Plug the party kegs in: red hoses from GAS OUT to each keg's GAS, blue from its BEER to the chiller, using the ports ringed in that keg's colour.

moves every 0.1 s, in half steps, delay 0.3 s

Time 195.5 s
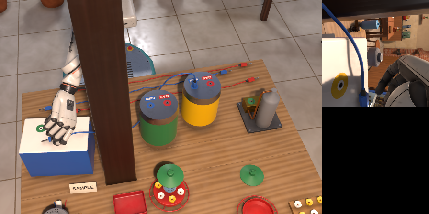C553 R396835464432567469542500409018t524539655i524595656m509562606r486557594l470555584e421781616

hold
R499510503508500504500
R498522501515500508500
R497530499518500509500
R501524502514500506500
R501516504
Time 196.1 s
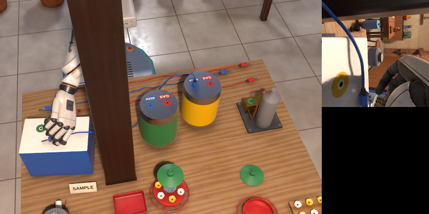C553 R396837464431567471542504409018t524539655i524595656m509562606r486557594l470555584e421787613

R499508504501500502500
R498504507
hold
hold
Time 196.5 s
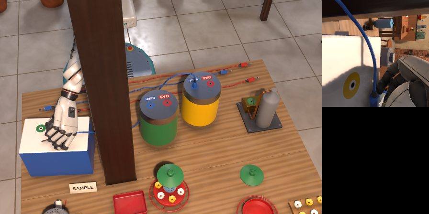C553 R396842464429567476542513410018t524539655i524594656m509562606r486557594l470555584e422801610

hold
Rt500505500i500495501
Rt500509500i501490501
R499502504t501505498i501494498m500500498r500500499l500501499
Rt502513494i503487493m500500496r500500496l500501497
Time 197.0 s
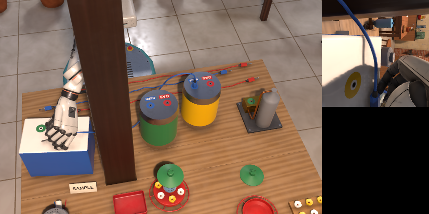C553 R396842464429566476542513410018t524539655i524595656m509562606r486557594l470555584e422797610

Rt503521490i504480489m500500495l501500496
Rt502517493i503485493m500500495r500500496l501501496
R496498501497500499500t501513495i501490497m500500495r500500496l501501496
R496496501491500497500t501510495i501491497m500500496r500500496l501501497
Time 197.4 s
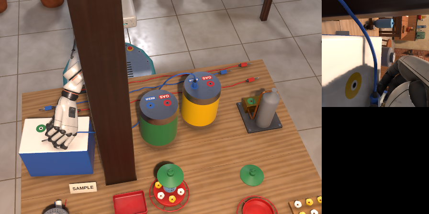C553 R396842464429566476542513410006t525547653i526586654m509562603r486557592l470556583e422797610

R497496505486500494500t501511495i501490496m500500496r500501496l500501497
R500494506485500492500t501512494i502489495m500500496r499501496l500501497
R501492504485500492500t501514494i502487495m500500496r499501496l500501497
R501494504483500493500m500500496r499501496l500501497
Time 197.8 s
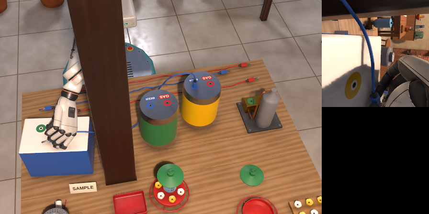C553 R395842464429566475542510410003t525549654i526585654m509562597r486557587l471557578e422792612

R502498506485498492500
R499502504497498497500t501511495i502490496m500502498r500502498l500501498
R499506503508500504500t501513494i502488495r500502499l500500499
R501506502509500503500t502520490i503483491r500502499
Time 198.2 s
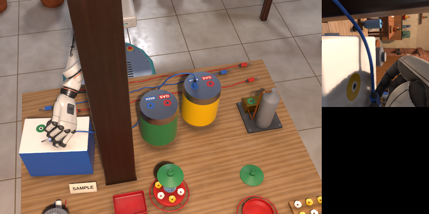C553 R395841464433566467542497409003t525549654i525584655m509562592r486558582l470558574e421780616

R503506501507500502500t502515493i502486494m500501499r499502499
R501506502t503516492i503486493l500501500
Rt503518491i503483492
Rt504521489i504481490
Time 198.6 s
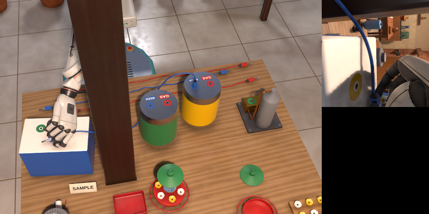C553 R395842464433567468542499409004t524549654i525584655m509564590r486560580l469559572e421781616

Rt504523487i504479488
R499502504t504525487i504478488
R499486504499502498500t504526487i501477487
R497472503501502497500
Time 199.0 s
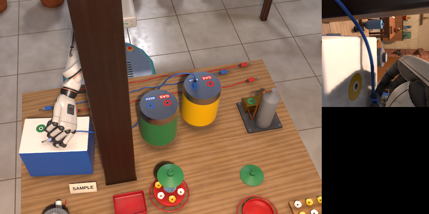C553 R396842464433567468542500409004t524549654i526584655m509564589r485561579l468560572e421782616

R495456504500504494500
R494460508500506487500t505524487i504478488
R495468510501508483500t504520490i503482491m500500498r500501498l500500499
R494474513499508477500t504516492i503486494m500501497r500501497l500501498
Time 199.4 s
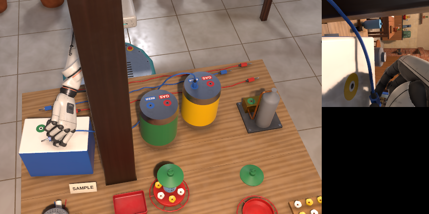C553 R395839464433568469542499409004t524550655i526584656m509564589r485561579l468560572e421781616

R494482514500510473500t503512494i502490496m500500498r500501498
R494488514501512470500t503514493i502488495m500500501l501500500
R498494513500512468500t502513494i501489495r500500501l501499501
R499494515500510468500
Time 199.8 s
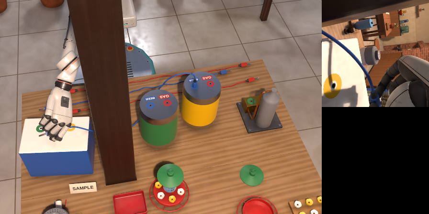C553 R395833466441576472536494407004t524549655i525584656m509565587r485562578l468560571e419779617

R499492515500510468500l501499501
R499492515501510470500t502514493m500499501r500500501
R498494513501510472500t502513493
R499492515501510472500
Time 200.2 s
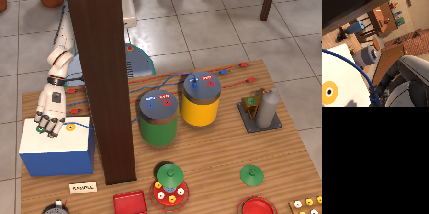C553 R395832468458588477526488404004t525549655i525584656m509565588r486562578l468560571e415777618

R497492516500508475500t502513494i502490496
R497490516501508477500t502514493i502489495
R499490515501506479500t502513493
R496488514502506480500t502513494i502490496
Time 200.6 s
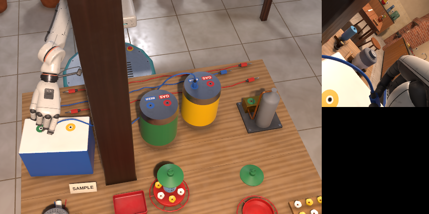C553 R396831471476595481515484402004t525549655i525584656m509564589r486562579l468559572e412776619

R492490515501506483500
R495492516501504483500
R497492516501504483500
R496492514501506485500t502514493i502488495
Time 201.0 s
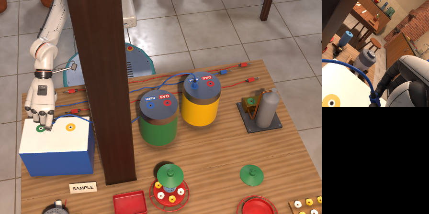C553 R396829474491598482507483402004t525549655i526584656m509564589r486562579l468559572e409773620

R498494513501506485500t502513494i501490496
R500494513501504483500
R500494513500504481500
R498496513500506481500
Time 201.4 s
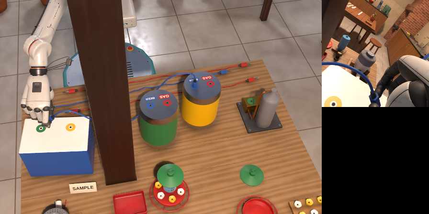C553 R396828477504599483500483401004t525549655i526584656m509564589r486562579l468559572e406770623

R498496513500508481500
R498496513501508479500
R496494514501508477500
R497494516502508474500
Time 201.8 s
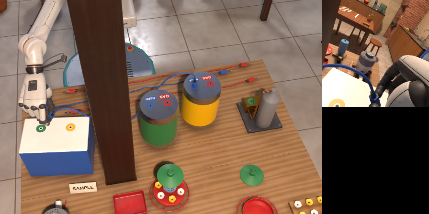C553 R396827479515597483495484401004t525549655i525584656m509564589r486562579l468559572e404769624

R497492516501508472500
R495494516501510472500
R495492516503510472500
R497492516503510470500
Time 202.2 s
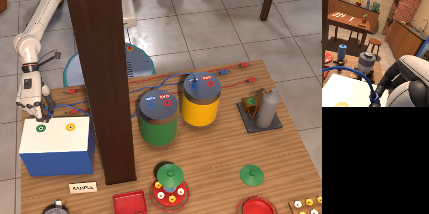C553 R396826482531593483486487402004t525549655i525584656m509564589r486562579l468559572e402767626

R496494514501510472500
R498496513500508473500
R501502510501508477500
R502510508502506480500t502514493i502489495
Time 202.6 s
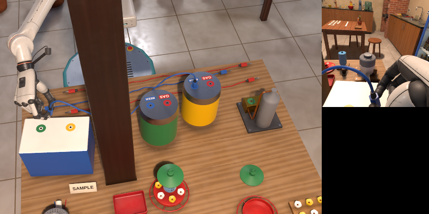C553 R396825484550585481476493403004t525549655i525584656m509564589r486562579l468559572e399765628

R508514504499504485500t502513494i502490496
R509518501499504492500
R511518501501502496500
R511518501
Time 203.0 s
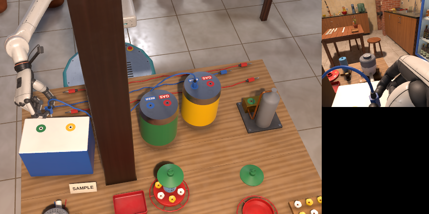C553 R397825486563575478469498405004t525549655i525584656m509564589r486562579l468559572e397764630

R507510502
hold
hold
hold
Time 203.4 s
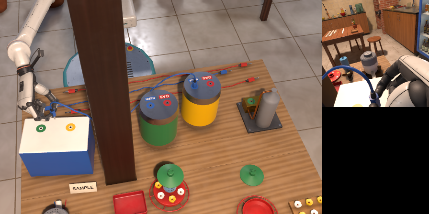C553 R399830486566572478468500405004t525549655i526584656m509564589r486562579l468559572e397765629

hold
R501498502
hold
R516498497499502498500
R538500488
R555502480497500499500t502514493i502489495
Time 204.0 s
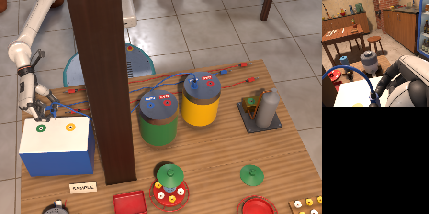C553 R399830486566572478468500405004t525549655i526584656m509564589r486562579l468559572e397765629

R558504479t502513493i502490495
R549502482497500499500
R536502488497500499500i501490496
R519502494t502514493i501489495
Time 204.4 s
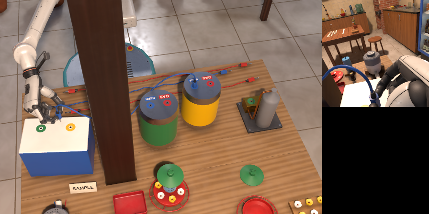C553 R406831483566571477467500406004t525549655i526584656m509564589r486562579l468559572e400766628

Rt502513494i501490496
hold
hold
R501502504
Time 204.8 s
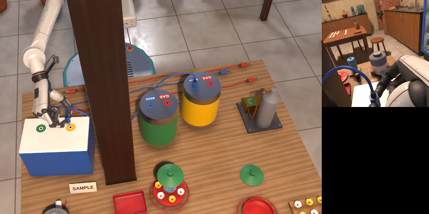C553 R414832480567571476467499405004t525549655i525584656m509564589r486562579l468559572e403767626

R502508506497500499500
R501512504
R501516502
R501518502
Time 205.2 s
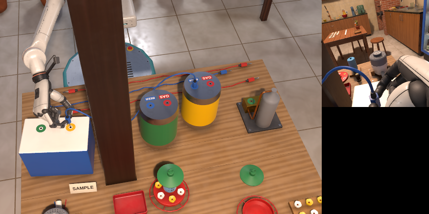C553 R414832480567570476467499406004t525549655i525584656m509564589r486562579l468559572e403767626

R501518502
R501510502
hold
Rt502516492i502488494
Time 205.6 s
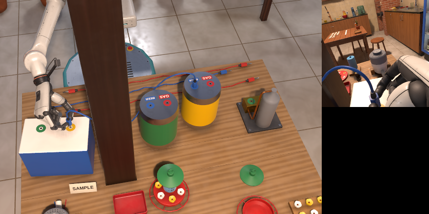C553 R414837480567570475467498406004t525549655i525584656m509564589r486562579l468559572e402768625

Rt502518490i503485493
Rt502521489i503483492
R503502503501500504500t503524486i504479489
R503506503504500511500t504527485i505477488
R503508501506500519500i503477487
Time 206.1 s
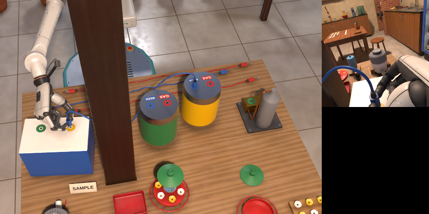C553 R414837480567570475467498406004t525549655i525584656m509564589r486562579l468559572e402768625

R503512501507500521500t503526485
R501520504507500517500
R504532505
R504544505
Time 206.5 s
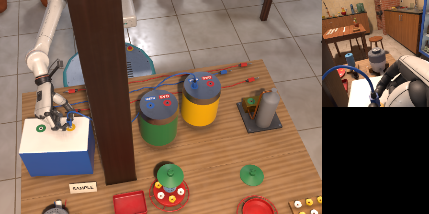C553 R414838480562575477467498406003t526549655i526584656m509564589r486562579l468559572e404767625

R504548507
R506552506t501525487i502477487
R506538504
R504514505t501514494i502486493
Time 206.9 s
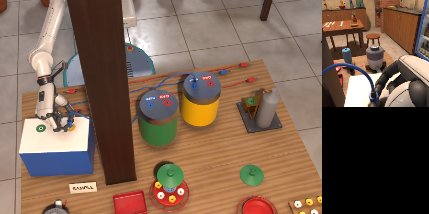C553 R414840480556580479467498406003t527549654i529584656m509564589r486562579l468559572e405767625

R503498503t500502499i503498500
R503488501t500499499i503500500
R503484501500500500500t500498500i501501500
R503484501t501498499i501502499
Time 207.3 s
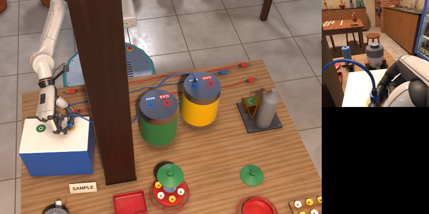C553 R414844480556580479467498406003t527550654i525584656m509564589r486562579l468559572e405768624

Rt501498500i501502500
R499498503t499495500i499505500m500499505r500499502l500499502
Rt498496501i497504500m500498510r500497508l501497507
Rt498497501i497503500m500497511r500498505l501498505
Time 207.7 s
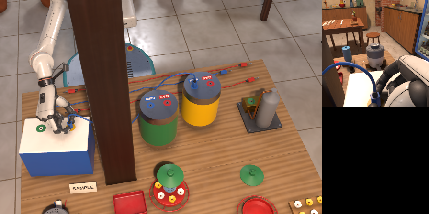C553 R414842480556580479467498405007t527547653i529587656m509564589r486562579l468559572e405768625

Ri497501500m500500509r500498508l501498508
R499496503t499498500m500501506r500498507
R485494507t499496500i499503500m500501504r500499507l501499506
R471492514500502500500r500500503
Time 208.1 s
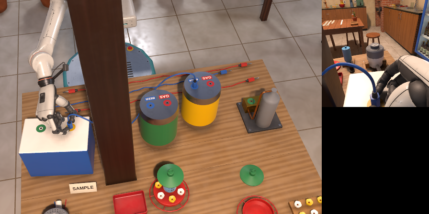C553 R414842480556580479467498405012t526543654i526591656m509561598r486559585l469557577e405768625

R462490519504504499500r500500502
R461488521506506498500
R464488520508510498500
R473486519511516494500
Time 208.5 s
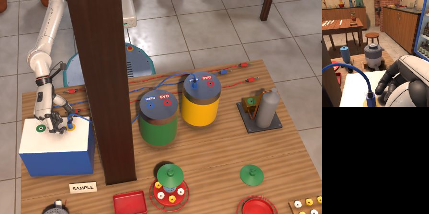C553 R411841481556580479467498406017t525539654i524594656m509562605r486557593l469555584e404767625

R481484519513520496500
R487484517515522495500
R494484514515524495500
R496486514516524497500
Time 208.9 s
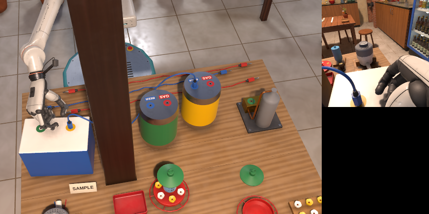C553 R403839485556580479459505409019t524538654i524594656m509562605r486557594l470555584e402764628

R498486513514526498500
R499486515514528498500
R497490518515528499500
R494490519513528500500
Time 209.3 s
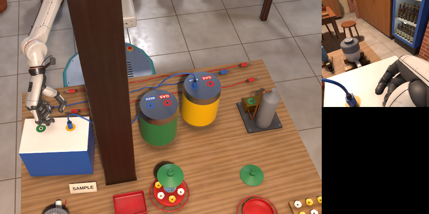C553 R401836488556580478444517419019t524538654i524594656m509562605r486557594l470555584e404760631

R494494521513528500500
R494496521511528503500
R494500521511528503500
R495502523511530503500
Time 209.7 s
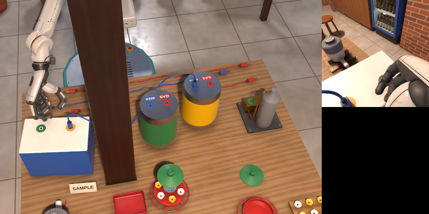C553 R399834491552581474428526436019t524538654i524594656m509562605r486557594l470555584e407757633

R495506525512530505500
R498510526512530505500
R504516524510530505500
R505520523511528507500
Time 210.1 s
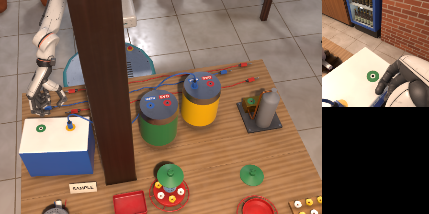C553 R397835495545584470415529456019t524538654i524594656m509562605r486557594l470555584e411754635

R512526524511530507500
R514530523510530505500
R518532524508530506500
R519534525509530508500
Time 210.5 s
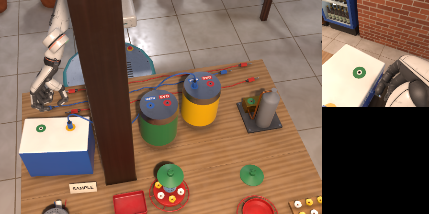C553 R396838501534588467407529479019t524538654i524594656m509562605r486557594l470555584e414754635

R523538526509530508500
R521540527507532508500
R520538529507534508500
R521536531507534508500
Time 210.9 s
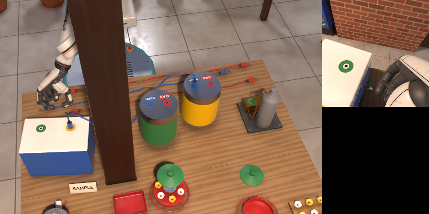C553 R398845505522591465403525503019t524538654i524594656m509562605r486557594l470555584e419756633

R519538532507534508500
R517538532505536509500
R514536536505538509500
R514536537504538507500
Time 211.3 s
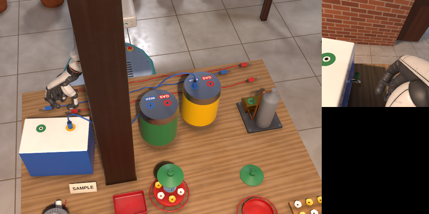C553 R401853512508593465406518529019t524538654i524594656m509562605r486557594l470555584e424760629

R512536538502538508500
R512534538503538510500
R512532538503538510500
R513534540502538508500
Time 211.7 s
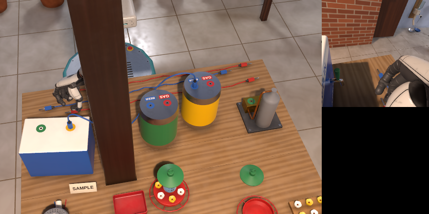C553 R403861519492594468417512554019t524538654i524594656m509562605r486557594l470555584e428767624

R513536540502536508500
R512540538502536508500
R510542532502532508500
R507544529502526508500
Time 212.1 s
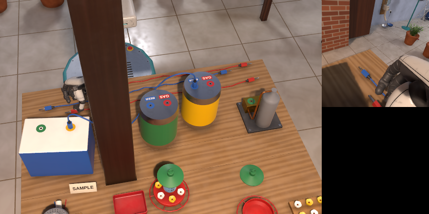C553 R405869528477594473435506576019t524538654i524594656m509562605r486557594l470555584e431775620

R504544524502520506500
R502542518501516504500
R497538511501510502500
R496536506500504500500
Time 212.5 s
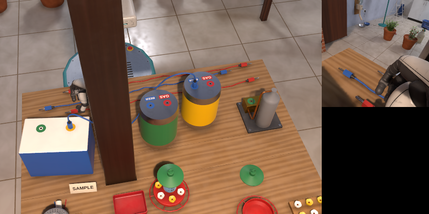C553 R407878535465592482456501590019t524538654i524594656m509562605r486557594l470555584e433784615

R497522505
hold
hold
hold
